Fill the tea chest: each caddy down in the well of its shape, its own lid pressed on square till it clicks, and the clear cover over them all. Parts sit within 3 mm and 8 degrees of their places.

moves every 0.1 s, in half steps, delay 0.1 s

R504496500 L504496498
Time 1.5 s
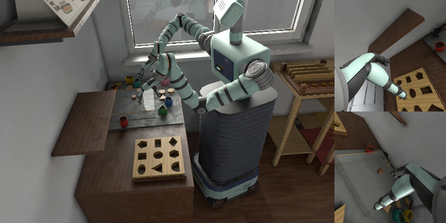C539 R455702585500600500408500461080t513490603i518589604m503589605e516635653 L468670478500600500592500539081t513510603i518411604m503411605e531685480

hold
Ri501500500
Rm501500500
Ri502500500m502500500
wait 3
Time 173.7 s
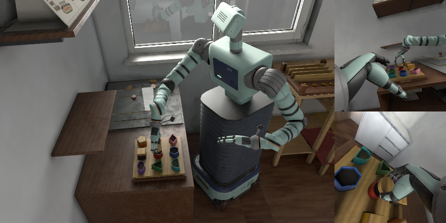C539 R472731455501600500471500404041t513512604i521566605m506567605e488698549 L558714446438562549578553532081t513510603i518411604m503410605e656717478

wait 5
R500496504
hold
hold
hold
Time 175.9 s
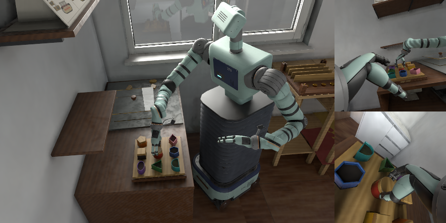C539 R472736455500600500471500404041t513512604i520566605m506567605e490700550 L559714446438562549578553532081t513510603i518411604m503410605e656717478

R500516504t504534489i498483496
R500516504
hold
Rt504535489i498483497
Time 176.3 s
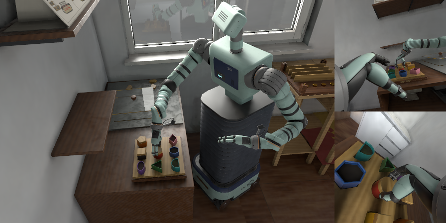C539 R473737455500600500472499404041t513512604i520566605m506566605e490700550 L559714446438562549578553532081t513510603i518411604m503410605e656717477

Rm499481494
R500514504t503536489i499483497m498482495
R500510504t501519497i499491499m499490498
R498502504t501500500i499500500m501500500
R498500504t500499500i499501500m501501500
R500498504t500499500i500502500m501502500
Rt500499500i500502500m501502500
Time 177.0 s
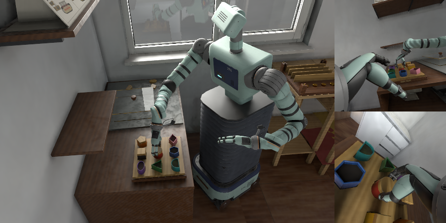C539 R472737455500600500471500404045t514510605i519567605m506567605e490700550 L558714445438562549578553533081t513510603i518411604m503410605e656717477

R502494504t500498500i500502500m501503500
R502482504t500492499i500508500m500508500
R500466504i500509500m499508500
R495458522500504500500t499495500i500506500m499505500
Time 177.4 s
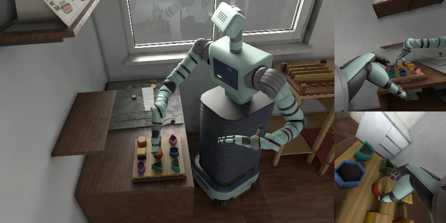C539 R472736456500600500471500404052t514507604i520571605m507572605e489700550 L558714446438562549578553532081t513510603i518411604m503410605e656717477

R485456551500512500500t499499500i500501500m499501500
R473462580500522500500t499505500i500497500m500498500
R465472606500528498500t500512500i500494500m500494500
R463480618500530498500t500504500i500498500m500498500
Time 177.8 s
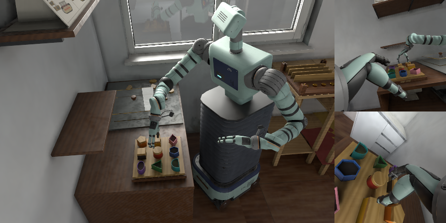C539 R469727465499600500463500407060t513503604i520576605m506576605e486700559 L558714446438561549578553532081t513510603i518411604m503410605e656717477

R461484620500530500500t500499500m500499500
R461484620502530500500
R461486620502532498500
R461488620502532498500
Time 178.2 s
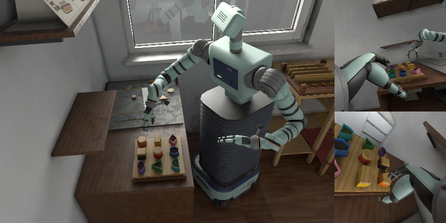C539 R460723491500600499443499418054t513507604i520573605m506573605e484702581 L558714446438562549578553532081t513510603i518411604m503410605e656717477

R463488620502532500500
R461488620502532500500e519488589
R461488620502532500500e523484586
R463490620502530500500e525478584
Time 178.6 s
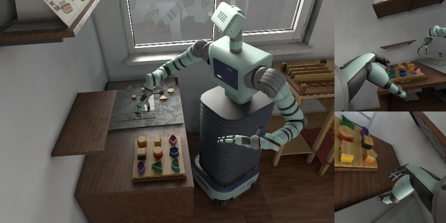C539 R451721517500600499424499435055t513506604i520574605m506573605e486700602 L558714446438562549578553532081t513510603i518411604m503410605e656717477

R461490620502530500500
R461490620500532500500
R461492620500532500500
R461494620502532500500e536474560
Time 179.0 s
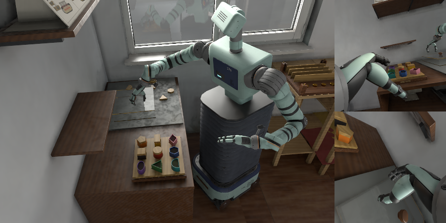C539 R442719543500600499411500454055t513506604i520574605m506573605e492694620 L558714446438562549578553532081t513510603i518411604m503410605e656717477

R461496620502532500500e537478552
R463500620502532500500e537480546
R463506620502532500500e536486538
R461514618502532500500
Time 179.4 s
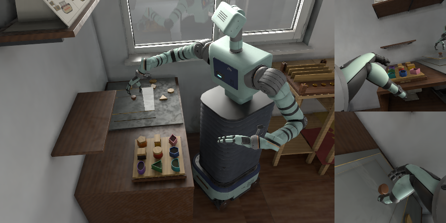C539 R433719570500600499403500476055t513506604i520574605m506573605e501689633 L558714446438562549578553532081t513510603i518411604m503410605e656716477

R463522616502532500500
R463526616502532502500
R463530616502532502500
R465534614502530500500
